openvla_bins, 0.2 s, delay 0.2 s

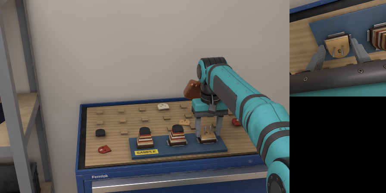R 214 121 1224, 1 90 44, -99 7 -11, 59. Base. Camera 705, -1 -90 -44

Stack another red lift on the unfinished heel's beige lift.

136 112 129 128 128 128 137 128 128 128
